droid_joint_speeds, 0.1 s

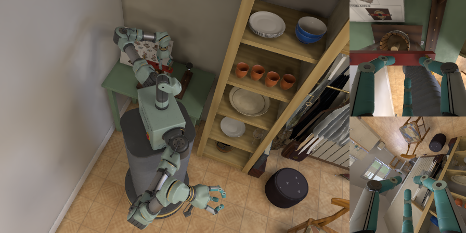R joints 97 140 -26 120 155 -115 -48, 84 -540 622, 79 -27 -56, 26 96 -11, 30, tips 0 -23 147, 20 11 147, -20 11 147. L joints 56 112 -70 119 -110 87 -27, 222 557 273, 1 0 -100, 99 -16 1, 61, tips 0 36 146, 34 -20 146, -34 -20 147. Torso joints 448. Base. Camera -256 -749 1713, 23 50 -84, 94 -34 6

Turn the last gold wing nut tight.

[0.01, 0.00, 0.00, -0.01, 0.00, -0.01, -0.01, 0.79, 0.000, 0.000, 0.000, 0.000, 0.000, 0.000, 0.000, 0.000, 0.000, -0.02, -0.09, 0.10, 0.35, -0.12, 0.06, 0.33, 0.57, 0.000, 0.013, -0.003, 0.000, 0.000, 0.000, 0.000, 0.000, 0.000, 0.000, 0.000, 0.000, 0.00]
